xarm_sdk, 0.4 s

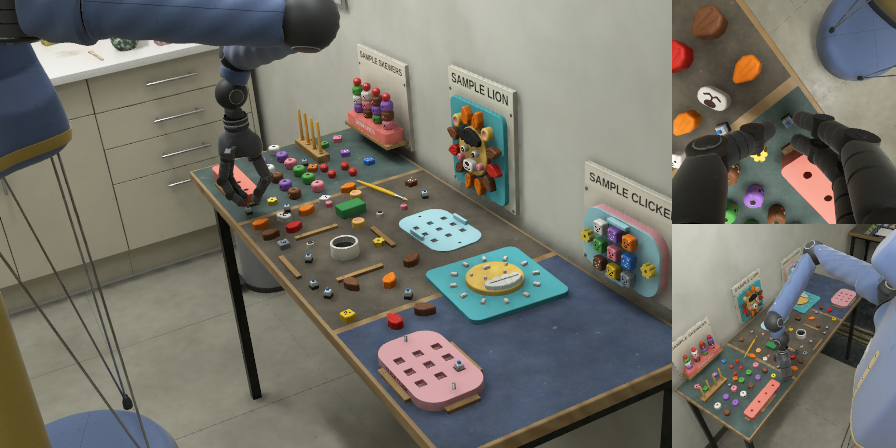R 520 -262 852, -1 0 -100, -49 87 1, 18, tips 0 -21 177, 15 19 178, -15 19 178. Base. Camera -620 -1880 1735, 59 67 -45, 71 -70 -11
arm.set_servo_cartesian([520.0, -262.4, 851.6, 179.6, -0.4, -150.9])
arm.set_gripper_position(98)
arm.move_thumb(0.0, -20.6, 176.6)
arm.move_index(15.2, 19.5, 177.7)
arm.move_middle(-15.2, 19.4, 177.9)
base.move(0.0, 0.0, 0.0)

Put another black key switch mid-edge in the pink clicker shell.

arm.set_servo_cartesian([519.5, -261.1, 827.3, 179.6, -0.2, -151.1])
arm.set_gripper_position(100)
arm.move_thumb(0.0, -20.7, 176.5)
arm.move_index(15.2, 19.9, 177.7)
arm.move_middle(-15.2, 19.8, 177.8)
base.move(-0.1, 0.0, 0.0)
